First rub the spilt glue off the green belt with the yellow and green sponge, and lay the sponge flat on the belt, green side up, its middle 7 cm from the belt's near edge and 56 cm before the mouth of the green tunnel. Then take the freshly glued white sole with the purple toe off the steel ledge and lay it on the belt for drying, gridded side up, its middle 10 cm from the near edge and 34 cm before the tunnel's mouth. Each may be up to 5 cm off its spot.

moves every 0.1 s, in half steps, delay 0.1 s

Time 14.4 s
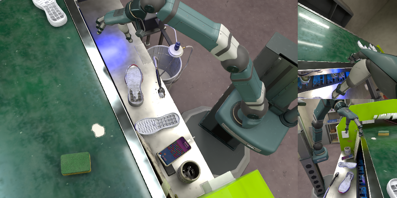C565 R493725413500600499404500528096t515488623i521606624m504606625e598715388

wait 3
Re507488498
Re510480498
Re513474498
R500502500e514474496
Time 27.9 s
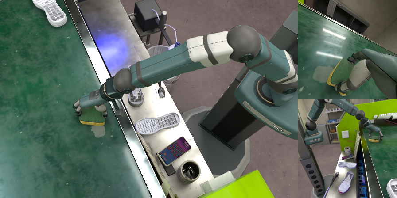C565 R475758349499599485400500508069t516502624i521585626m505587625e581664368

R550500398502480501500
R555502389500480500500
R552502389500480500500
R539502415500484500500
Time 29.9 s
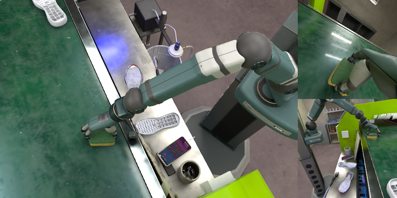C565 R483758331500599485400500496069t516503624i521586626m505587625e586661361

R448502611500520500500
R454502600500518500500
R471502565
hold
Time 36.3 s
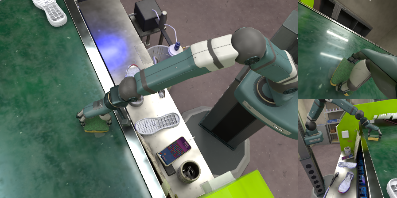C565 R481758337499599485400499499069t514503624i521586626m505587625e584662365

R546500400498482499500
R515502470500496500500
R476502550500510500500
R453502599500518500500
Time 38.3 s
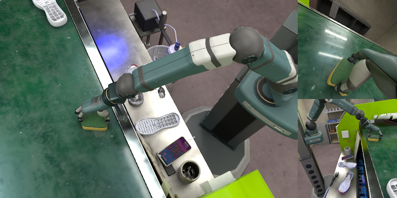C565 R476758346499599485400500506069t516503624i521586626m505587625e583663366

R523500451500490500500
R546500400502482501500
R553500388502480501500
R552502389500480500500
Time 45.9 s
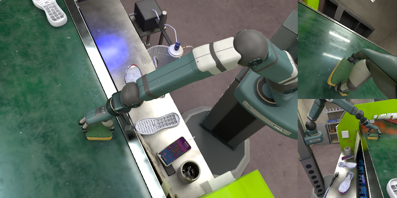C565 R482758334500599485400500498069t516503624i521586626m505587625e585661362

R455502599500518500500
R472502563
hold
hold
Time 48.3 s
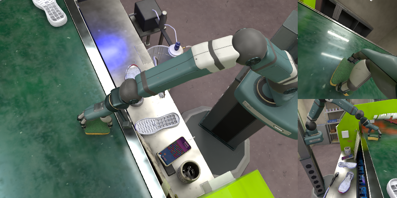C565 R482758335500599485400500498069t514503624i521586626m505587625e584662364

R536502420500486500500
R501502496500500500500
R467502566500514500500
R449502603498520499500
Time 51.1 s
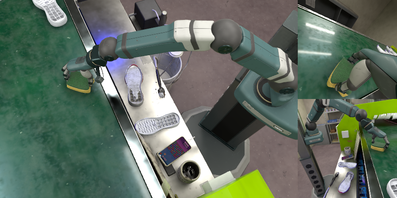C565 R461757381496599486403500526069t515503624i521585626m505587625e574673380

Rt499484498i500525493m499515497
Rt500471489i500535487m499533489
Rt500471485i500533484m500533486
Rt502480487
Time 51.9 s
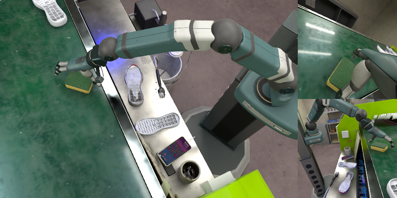C565 R461757381496599486403500526096t515465608i521629607m504628610e574673380

R504474501t500513510i500488510
R516452503497502503500i500488509m500488509
R542438507495508506500t500510506i500487509m500487508
R572444511492512506500t500505503i500488508m500487508
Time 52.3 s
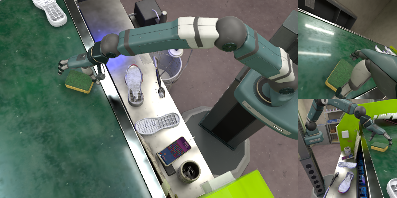C565 R463750382495599485404499527096t515475616i521618617m504618619e576670380

R596466514491516508500t500503501m500495503
R610492515489518509500t500503501i500494503m500495502
R615508513488518508500t500505503i500497501
R616518512488518508500t500505503m500499500
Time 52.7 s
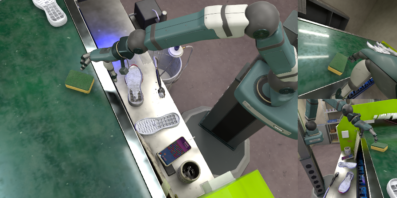C565 R482745384486597479408495538096t515481619i521607624m504608624e592654380

R613526509488518508500t500502500i500495502m500498500
R610538507488518505500t500503501i500501500m500499501
R602550503488516505500t500506502i500499500m500499500
R595564497488516505500t500500501i500502500m500500501
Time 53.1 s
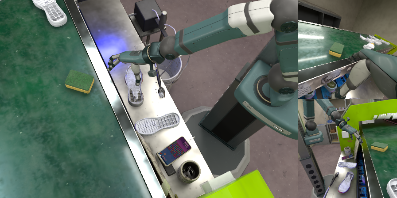C565 R505750386477594473414493550096t515485621i521605625m504606625e606645380

R586574492488514505500t500502501i500499500m500499500
R577584490488512505500t500508502i500495502m500497501
R568592485488512505500t500502501i500501500m500501500
R561596481487510502500t500499500m500501500
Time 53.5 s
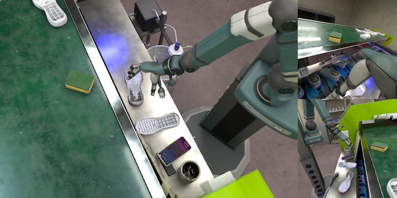C565 R520763384471590468419494558096t515489623i521602626m504605625e607644381

R552600479487508502500
R548602478490506502500
R544602477490506502500
R542602478490506502500
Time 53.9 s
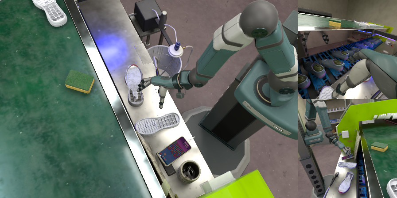C565 R532786379466586462423497563096t515488623i521604625m504606625e591654382

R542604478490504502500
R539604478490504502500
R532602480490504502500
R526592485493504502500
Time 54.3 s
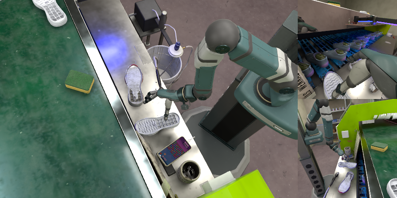C565 R541807374463583457425501566096t515488623i521604625m504606625e573675381

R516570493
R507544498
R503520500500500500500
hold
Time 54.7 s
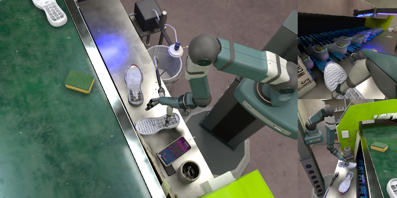C565 R543819373462581456425502567096t515488623i521604625m504606625e564693381

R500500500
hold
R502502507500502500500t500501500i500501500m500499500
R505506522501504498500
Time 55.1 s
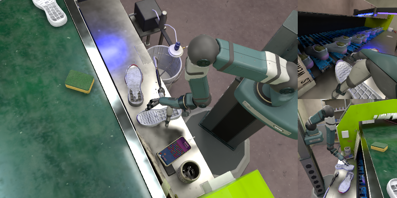C565 R543820373462581456425502567096t515488623i521604625m504606625e564694381

R508510533503508497500t500502500i500498500
R510512537503508497500t500501500i500499500
R510510532501508498500
R504506520t500499500
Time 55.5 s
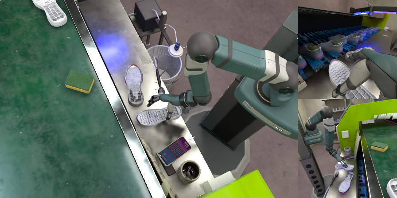C565 R545822379461583459429502570096t515490623i521603625m504605625e564695385

Ri500501500
hold
hold
R505512504499502502500
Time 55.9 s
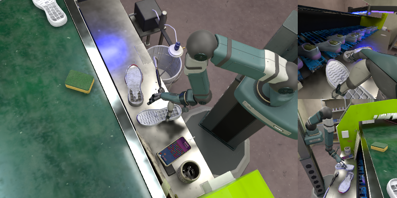C565 R545823381461583459430502571096t515489623i521605624m504605625e564696387

R508528506497504503500
R506540505497504503500
R500542503
R502538501
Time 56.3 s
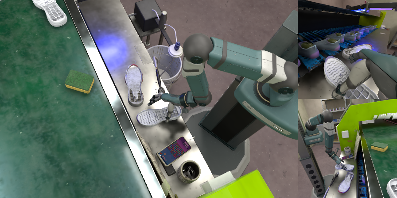C565 R546829382459581459432502573096t515489623i521605625m504605625e562702388

R502530501
R500518500
hold
hold
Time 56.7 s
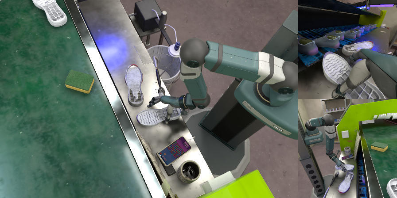C565 R546834382458581459432501573096t516489623i521605625m504605625e561709389

R500500500t500509501i500497501m500495500
hold
Rt500508501i500495501m500495500
Rt499500500i500495500m500494500
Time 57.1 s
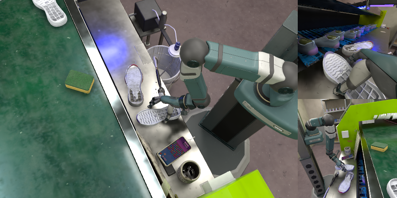C565 R546834382458581460432501573091t516496624i521602625m505602625e561709389

Ri500496500m500494500
Ri500496499m500494500
Ri500496500m500494500
Ri500495500m499494500
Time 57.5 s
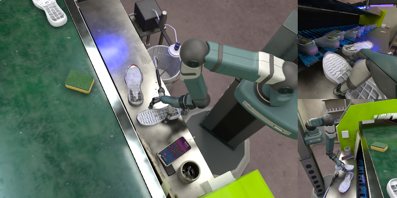C565 R546834382458581459432501573086t515495624i521596625m505595625e561709389

Ri500494500m499495500
Ri500499500m500495500
Rm500495500
Rm500495500
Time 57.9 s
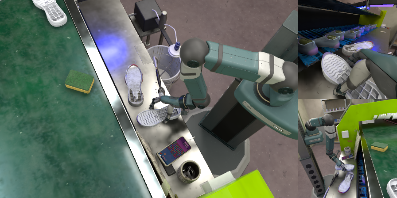C565 R546834382458581459432501573082t515494624i521593625m504589625e561709389

Rm500495500
Rm500495500
Rm500495500
Rm500495500
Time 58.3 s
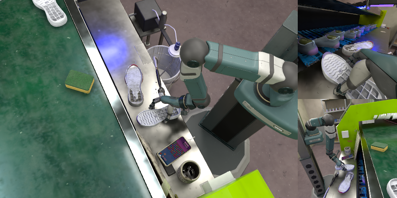C565 R546834382458581459432501573079t515494624i521594625m504583625e561709389

Rm500499500
Rt500511502i500494501m500499500
Rt501521502i500488501m500496499
Rt501528501i500483500m500493499
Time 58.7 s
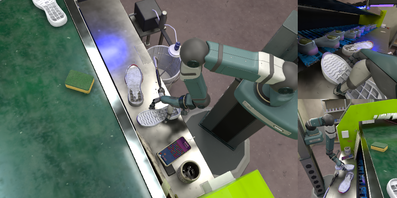C565 R546834382458581459432501573075t515497625i521592626m504582625e561709389

Rt501524501m500491499
Ri499484500m500490498
Rt501522500m500490498
hold
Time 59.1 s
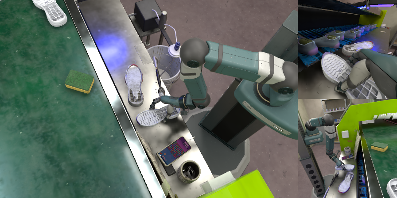C565 R546834382458581459432502573069t515501625i521589626m504581625e561709389

hold
hold
hold
hold
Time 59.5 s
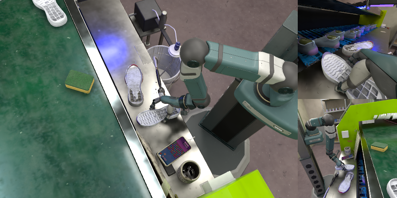C565 R546834382458581459432501573068t515501625i521589626m504581625e561709389

hold
hold
hold
hold
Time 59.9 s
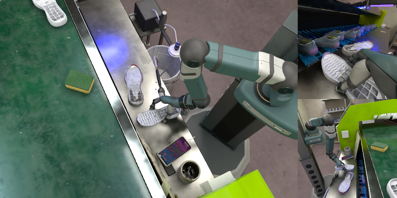C565 R546834382458581459432501573068t515501625i521589626m504581625e561709389

hold
hold
hold
R500494500t501519500i500487500
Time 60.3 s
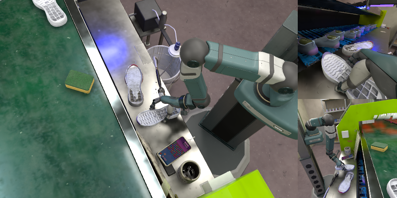C565 R546834382458581459432501573068t515501625i521589626m504581625e561709389

R500488500t501518500i500488500m500492499
R500474500t501517500i500489500
R500462500t501516501i500490500m500493499
R500458500
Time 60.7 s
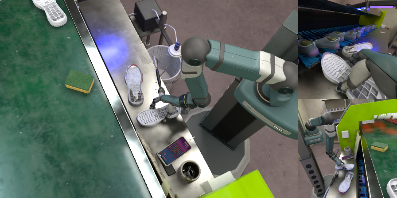C565 R546830382459581459432502573069t514501625i521588626m504580625e561707388

R500462500t501516501
R500476500i500491500m500494499
hold
hold
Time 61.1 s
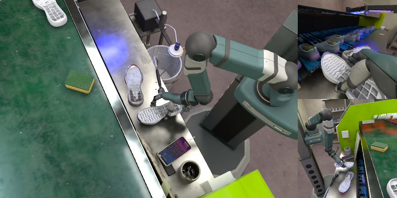C565 R546824382458581459432501573069t514500625i521589626m504581625e563699388

hold
R496478502t501515501
R490454505498502499500
R480430512500502497500
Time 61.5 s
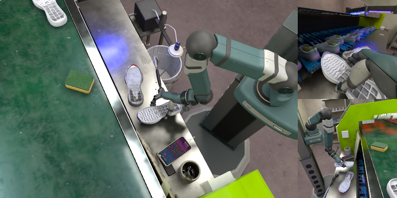C565 R546821382458581460432502573069t514500625i521589626m504581626e563697388

R469414518500504497500
R461402524501504496500
R460398529500506494500
R463396531
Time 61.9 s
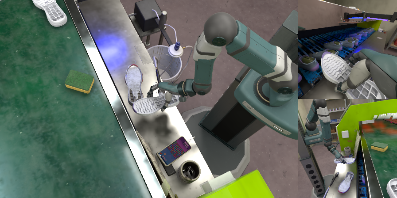C565 R539804386460582460434503575070t514500625i521589626m504581626e573676389

R470396529500506497500
R475394529500506497500
R481392526498506499500
R486390520500504500500
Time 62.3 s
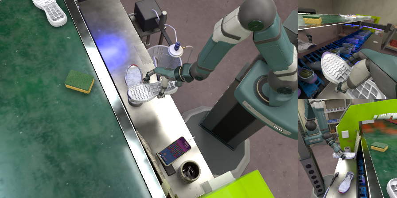C565 R533782392460583462437505578070t514500625i521589626m504581626e591655388

R488390514500502500500
R487392500499500502500
R480394483500496503500
R465410457502488504500
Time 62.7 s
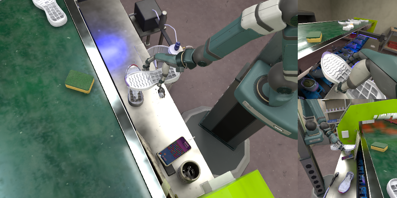C565 R531760394459583462438505579070t514500625i521589626m504581626e613642383

R451428437500482506500
R441452421499480504500
R434468415499478504500
R429482411500478503500
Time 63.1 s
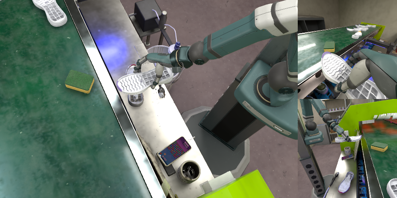C565 R521746381461582458429503571070t514500625i521589626m504581626e622638379

R426490411500480503500
R423498411499482502500t502515501
R422502413499482502500
R422506413500484500500
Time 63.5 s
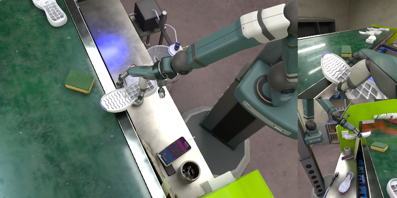C565 R506744364467581453420502560070t514500625i521589626m504581626e613641375

R421508414500484500500
R421510414499486502500
R424514414499486502500
R428522418499488502500
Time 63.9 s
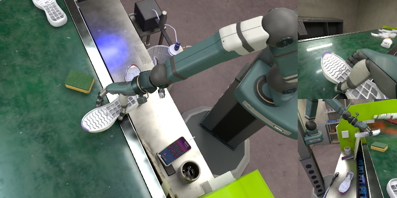C565 R490746346472582449414502551070t515500625i521589626m504581626e600648370

R434530426499488502500
R450538442500492500500
R466544460499494502500
R481544479
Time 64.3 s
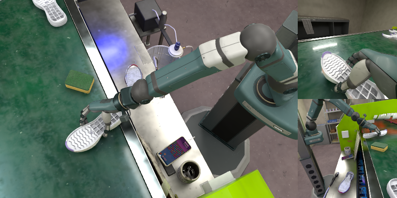C565 R478752333476582448411502545070t515500625i521589626m504581626e589657365

R492536491
R498520499
R500508500
hold
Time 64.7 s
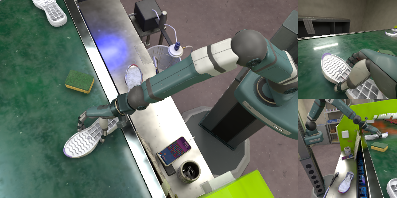C565 R476757331475581447410502544069t516500625i521588626m504581625e584662363

hold
Rt500512501i500493500m500495499
Rt500504500i500498500m500498500
Rt500499500i500501500m500501500
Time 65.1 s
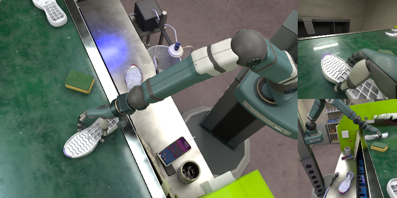C565 R476757331475581447410502544069t516500625i521588626m504581625e584662363

Rt500497500i500503500m500503500
Rt500496500i500505500m500505500
Rt499486496i500512499m500523499
Rt499485496i500511500m500528499
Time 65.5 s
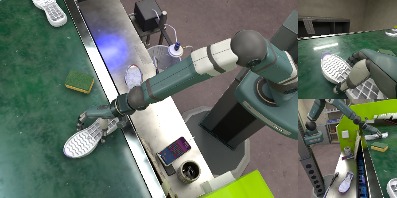C565 R476758331475581447410502544078t516495625i521593626m504584625e584662363

Rt499492498i500507500m499528498
R500500500t500501501i500504500m499518497
R500484500t500506502
R501462498m500499500
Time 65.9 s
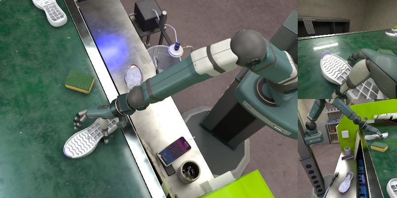C565 R476758331476581447410502544096t515486622i521603625m504615623e584662363

R504436501m500491502
R513422503m500489502
R529422509
R543434511
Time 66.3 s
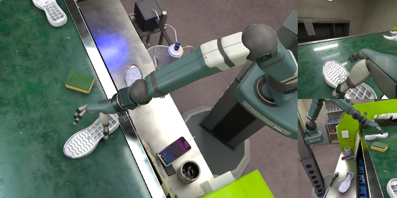C565 R478745331475581447410502544096t515489623i521604625m504607625e589657364

R543452511
R533470507
R517486504501500498500
hold
